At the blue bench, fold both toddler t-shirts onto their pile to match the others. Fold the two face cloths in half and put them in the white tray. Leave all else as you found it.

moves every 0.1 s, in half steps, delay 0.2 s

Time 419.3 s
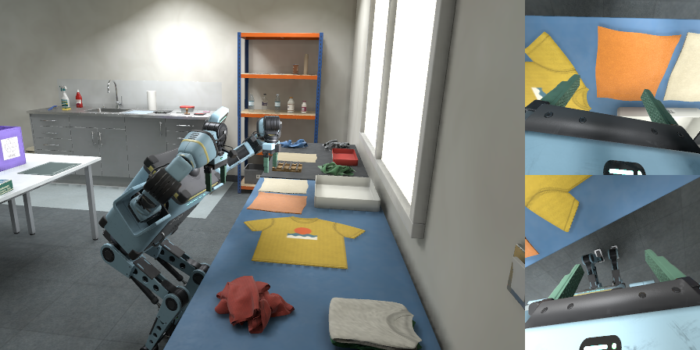C516 R456615614500600500465500406110e417596558 L510618694500600500536500593110e495598760

hold
E500495
E500481
E500461
E500437
E500414
E500391
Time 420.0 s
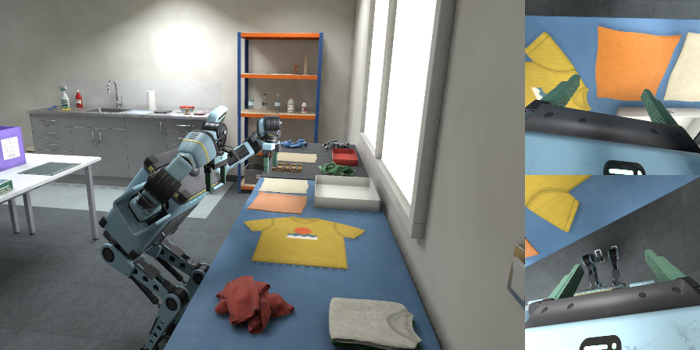C516 R456615614500600500465500406110e417596558 L510618694500600500536500593110e495598760

E500371
E475379
E420421
E369462
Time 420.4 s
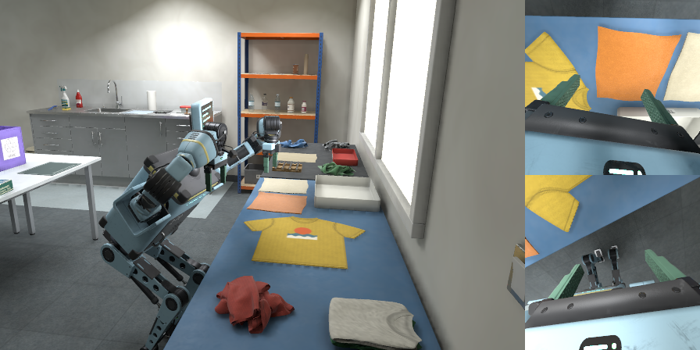C516 R456615614500600500465500406110e417596558 L510618694500600500536500593110e495598760

E336488
E324496
E363540
E419592
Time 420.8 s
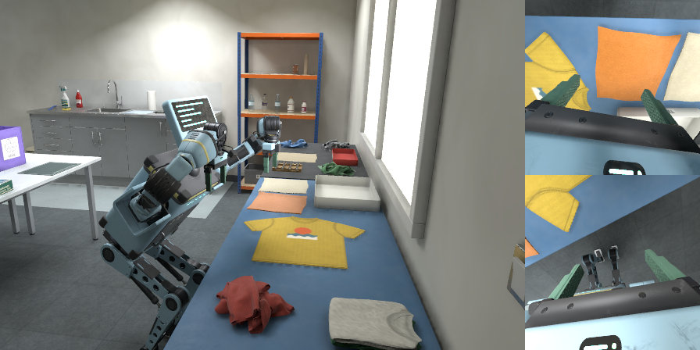C516 R456615614500600500465500406110e417596558 L510618694500600500536500593110e495598760

E466631
E489641
E497634
E500617
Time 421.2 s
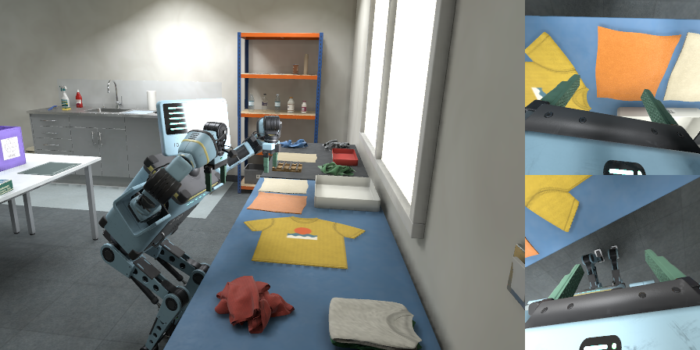C516 R456615615500600500465500406110e417596558 L510618694500600500536500593110e495598760

E500596
E500573
E500548
hold
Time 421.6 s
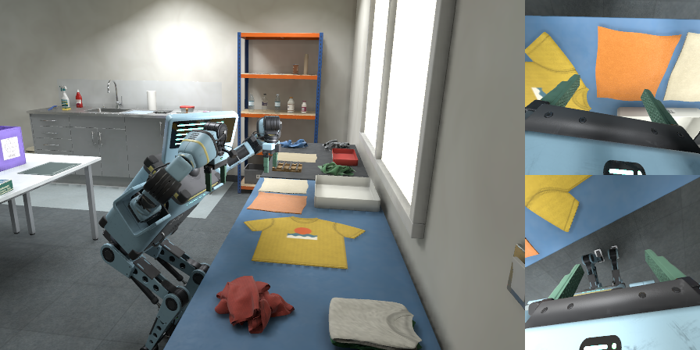C516 R456615614500600500465500406110e417596558 L510618694500600500536500593110e495598760

hold
hold
hold
hold
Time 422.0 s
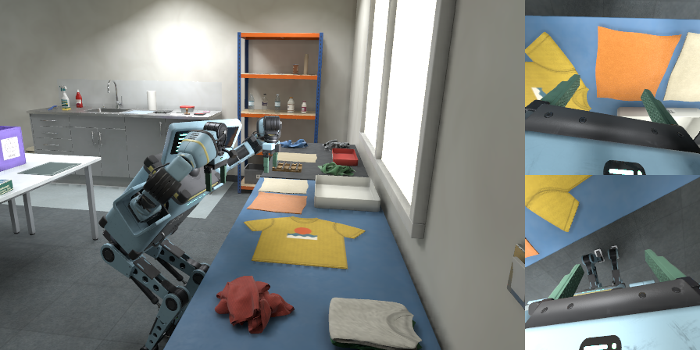C516 R456615614500600500465500406110e417596558 L510618694500600500536500593110e495598760

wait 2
E500497
E500487
E500470
E500449
E500428
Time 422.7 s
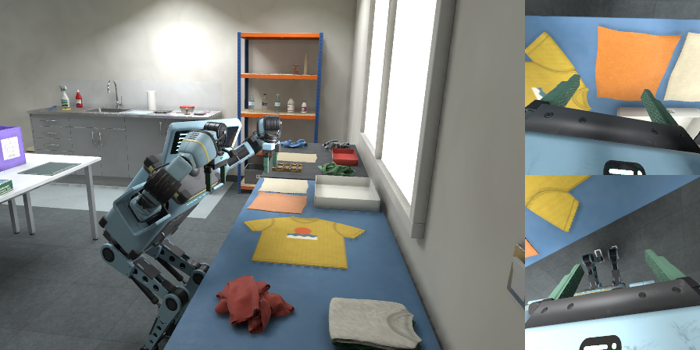C516 R456615614500600500465500406110e417596558 L510618694500600500536500593110e495598760

E500408
E500389
E500371
E500356
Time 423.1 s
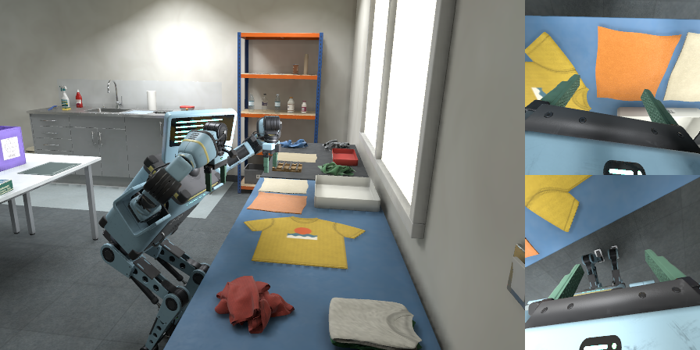C516 R456615614500600500465500406110e417596558 L510618694500600500536500593110e495598760

E529371
E586417
E638461
E670487
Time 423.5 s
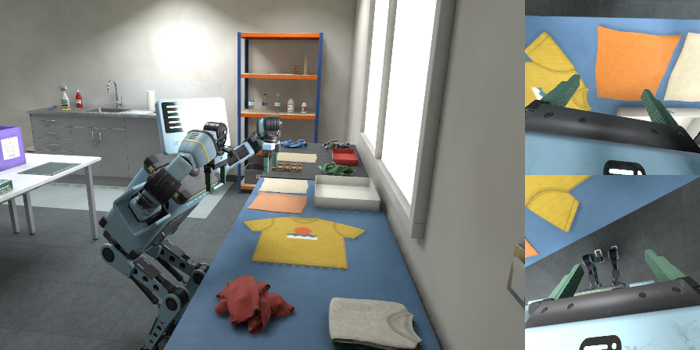C516 R456615614500600500465500406110e417596558 L510618694500600500536500593110e495598760

E682496
E684499
E654528
E595582
